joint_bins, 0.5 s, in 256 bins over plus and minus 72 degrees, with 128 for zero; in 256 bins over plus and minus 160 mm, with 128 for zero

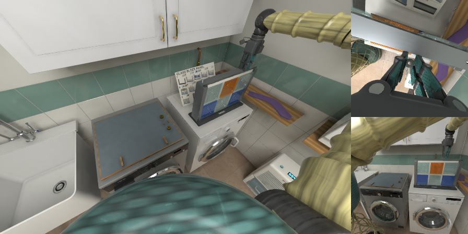R joints 133 55 44 78 -65 -87 -9, 800 -555 1245, 0 1 -100, 38 -93 -1, 18. Torso joints 743. Base. Head -8 48. Camera 128 -12 1589, 66 -9 -75, -14 -99 0

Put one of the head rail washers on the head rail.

111 115 132 83 135 122 100 24 127 128 128 128 128 128
